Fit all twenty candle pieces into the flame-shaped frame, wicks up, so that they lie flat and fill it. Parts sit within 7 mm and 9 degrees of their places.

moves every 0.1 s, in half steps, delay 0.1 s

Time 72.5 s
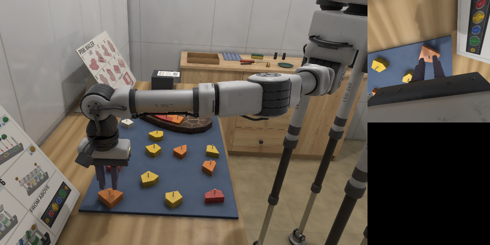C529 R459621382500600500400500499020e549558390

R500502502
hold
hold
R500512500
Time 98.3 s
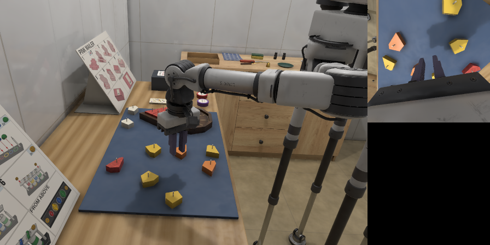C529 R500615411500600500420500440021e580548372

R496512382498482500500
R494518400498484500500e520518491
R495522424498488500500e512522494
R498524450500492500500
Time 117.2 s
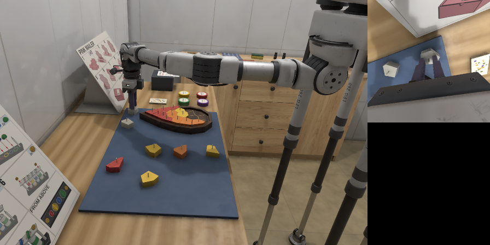C529 R452626512500600500514500599020e521563453

hold
R500500500500500500480
hold
hold
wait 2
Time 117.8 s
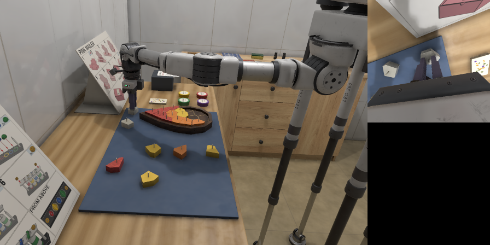C529 R452626512500600500514500599007e521564453

hold
hold
hold
R500484500
R502466500500498500500
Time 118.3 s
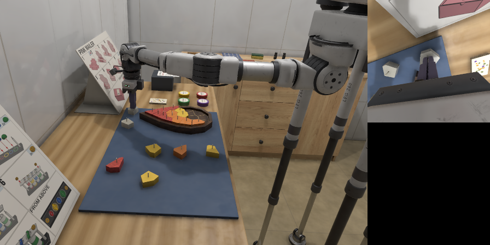C529 R452626512500600500514500599002e521564453

R508446498500494500500
R518438493500486500500
R536444487500468500500
R555460480500450498500
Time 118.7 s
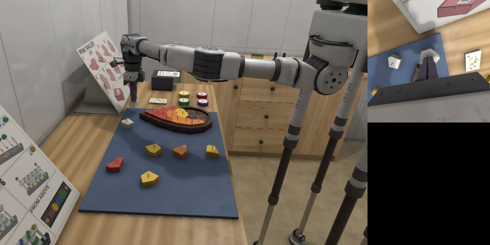C529 R454616511499600500509500600002e521558450

R579478473500432498500
R597492466500416498500
R607498462502406498500
R609500462502406498500e531490411
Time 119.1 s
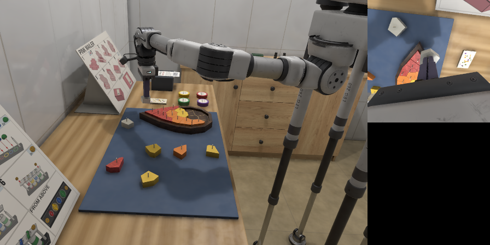C529 R470611506499600499461500592002e524553433

R609500464500406498500
R609500464500406496500
R607500464500406496500
R605500464500408498500
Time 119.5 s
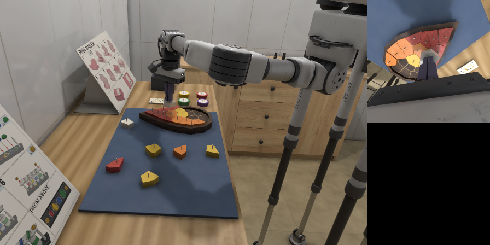C529 R493611498499600500411499546002e531549415

R589504471500420498500
R569510477500438498500
R545518484500460498500
R526524491500478498500
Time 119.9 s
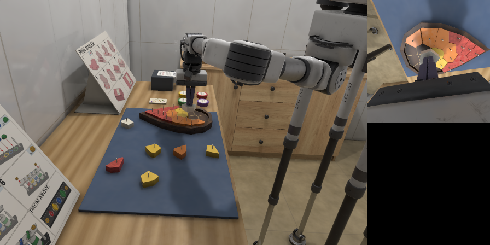C529 R512612491500600500401500489002e539544405

R510520498
R502514500500498500500
R500510500
hold
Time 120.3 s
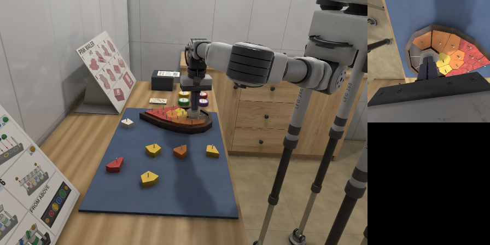C529 R515616490500600500402500479002e539545404

hold
hold
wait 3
R500504502500496500500
R500508502500494500500
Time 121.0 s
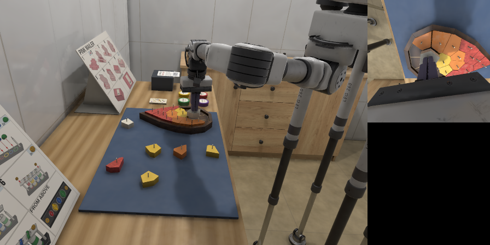C529 R515616490500600500402500479002e539545404

R500514502
R500520500
R498524498
R496522496
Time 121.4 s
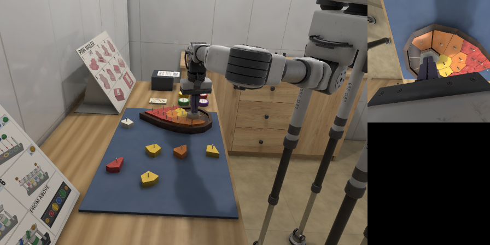C529 R515619490500600500403500477002e539547404

R496516498
R498510498500500500511
R498506500
hold
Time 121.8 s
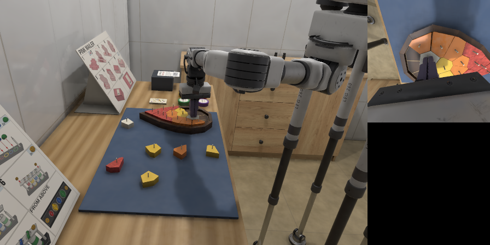C529 R514623490500600500403500477002e538548404

hold
hold
hold
hold
hold
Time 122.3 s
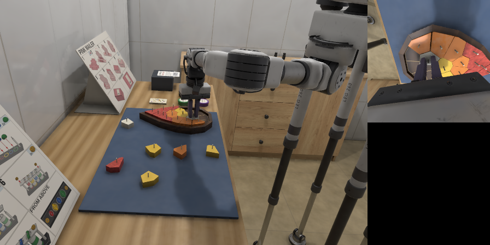C529 R514623490500600500403500477013e538549404

R500484500
R500470500
R494468498
R482472497500500500508
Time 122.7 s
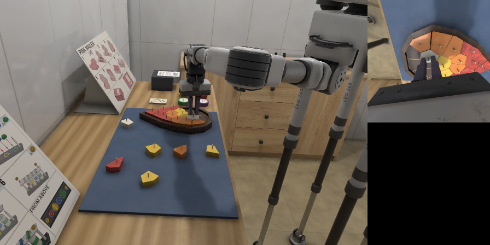C529 R514619490500600500403500477013e539547404

R464478495
R444482494
R420490491
R401498488
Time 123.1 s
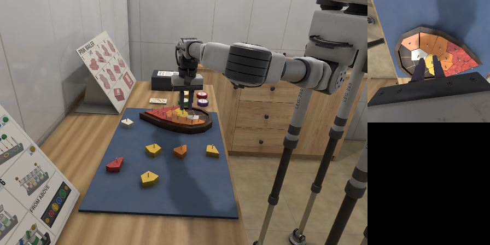C529 R504615488500600500403500477021e538545405

R395502486
R393502484500500502500
R391500486
R391502486
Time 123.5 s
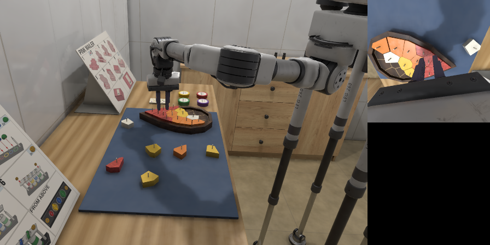C529 R482614485501600500403501477021e534548410

R393506486
R395512486
R410520489
R432524493
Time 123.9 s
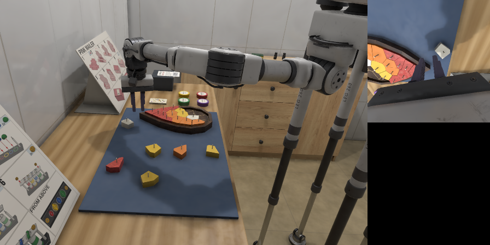C529 R460616482501600500403501477021e528552421

R456524494
R476522497
R488514498
R496508500
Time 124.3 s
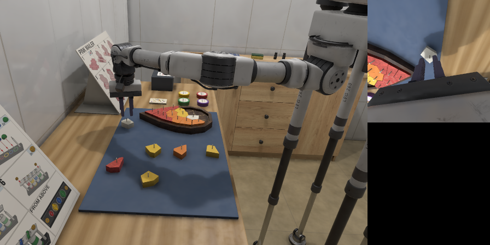C529 R451621481501600500403501477021e525557429

hold
hold
hold
R500512500
R500524500
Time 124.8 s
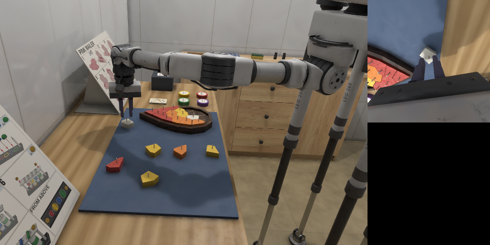C529 R451621481500600500403500477021e525557429

R500524500
R500516500
hold
hold
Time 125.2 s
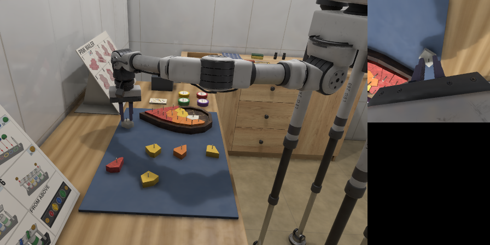C529 R451626481500600500403500477021e525559429

R500500500500500500479
hold
hold
hold
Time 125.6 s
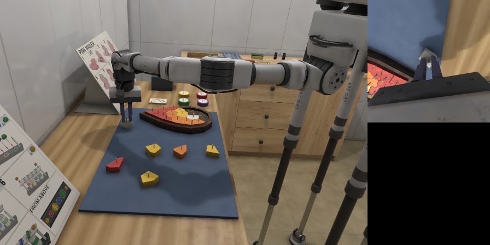C529 R451626481500600500403500477007e525559429

hold
hold
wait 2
R500484500
R500466502
